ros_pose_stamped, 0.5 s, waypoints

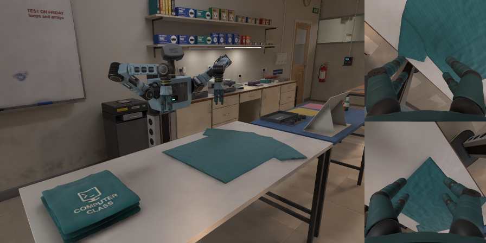R 397 -304 1055, 0 0 -100, -73 68 0, 71, tips 19 -44 132, 19 43 132, -19 43 132, -19 -43 132. L 379 150 1031, 0 0 -100, 75 -66 0, 76, tips 19 47 131, 19 -45 131, -19 -45 131, -19 46 131. Base. Camera 1452 -1068 1346, -74 61 -27, 64 77 -3
right_pose: {position: {x: 0.3974, y: -0.3038, z: 1.0548}, orientation: {x: 0.399, y: -0.917, z: 0.001, w: 0.000}}
right_gripper: {position: 0.0706}
right_thumb: {thumb_x: 0.0186, thumb_y: -0.0437, thumb_z: 0.1316}
right_index: {index_x: 0.0186, index_y: 0.0430, index_z: 0.1320}
right_middle: {middle_x: -0.0186, middle_y: 0.0430, middle_z: 0.1320}
right_ring: {ring_x: -0.0186, ring_y: -0.0430, ring_z: 0.1320}
left_pose: {position: {x: 0.3788, y: 0.1497, z: 1.0312}, orientation: {x: 0.910, y: 0.414, z: -0.001, w: 0.000}}
left_gripper: {position: 0.0761}
left_thumb: {thumb_x: 0.0186, thumb_y: 0.0468, thumb_z: 0.1312}
left_index: {index_x: 0.0186, index_y: -0.0455, index_z: 0.1312}
left_middle: {middle_x: -0.0186, middle_y: -0.0455, middle_z: 0.1312}
left_ring: {ring_x: -0.0186, ring_y: 0.0456, ring_z: 0.1311}
base: {forward: 0.0000, left: 0.0000, turn_left: 0.000}

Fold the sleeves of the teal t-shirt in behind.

right_pose: {position: {x: 0.3909, y: -0.2976, z: 0.9653}, orientation: {x: 0.555, y: -0.832, z: 0.001, w: -0.003}}
right_gripper: {position: 0.0600}
right_thumb: {thumb_x: 0.0186, thumb_y: -0.0376, thumb_z: 0.1311}
right_index: {index_x: 0.0186, index_y: 0.0337, index_z: 0.1313}
right_middle: {middle_x: -0.0186, middle_y: 0.0337, middle_z: 0.1313}
right_ring: {ring_x: -0.0186, ring_y: -0.0337, ring_z: 0.1313}
left_pose: {position: {x: 0.3546, y: 0.1693, z: 0.9496}, orientation: {x: 0.820, y: 0.572, z: -0.002, w: 0.000}}
left_gripper: {position: 0.0631}
left_thumb: {thumb_x: 0.0186, thumb_y: 0.0398, thumb_z: 0.1308}
left_index: {index_x: 0.0186, index_y: -0.0363, index_z: 0.1312}
left_middle: {middle_x: -0.0186, middle_y: -0.0363, middle_z: 0.1312}
left_ring: {ring_x: -0.0186, ring_y: 0.0364, ring_z: 0.1312}
base: {forward: 0.0000, left: 0.0001, turn_left: 0.000}
